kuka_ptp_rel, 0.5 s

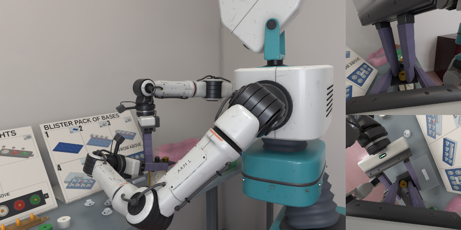R joints 91 0 -85 69 -91 95 -155, 486 51 128, 0 0 -100, 69 -72 0, 33. L joints 39 26 -34 77 -67 79 -77, 479 14 107, -16 -95 -26, -99 17 0, 72. Torso joints 368. Base. Camera -132 840 439, 54 -83 -15, -84 -54 -4

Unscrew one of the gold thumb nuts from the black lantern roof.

R: PTP_REL {A1 -0.61, A2 -0.06, A3 1.19, A4 -0.04, A5 -0.96, A6 0.90, A7 57.25}
L: PTP_REL {A1 0.05, A2 0.05, A3 0.02, A4 0.16, A5 0.02, A6 -0.01, A7 0.18}
L: GRIP(61.6)
SET_torso({t1 -1.1})
